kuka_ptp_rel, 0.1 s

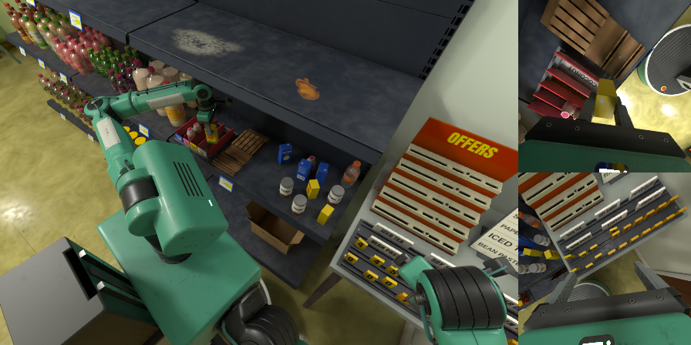R joints 132 85 -80 132 -73 113 -120, 357 -409 372, 41 -9 -91, -21 -98 0, 110. L joints 85 83 -74 118 95 -100 -18, 448 445 164, -1 -1 -100, -81 -59 1, 33. Torso joints 441. Base. Camera 40 -248 916, 43 41 -81, 71 -70 2

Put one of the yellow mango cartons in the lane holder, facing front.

L: PTP_REL {A1 -0.57, A2 1.93, A3 0.30, A4 -1.85, A5 -0.31, A6 0.18, A7 -10.03}
L: GRIP(27.8)
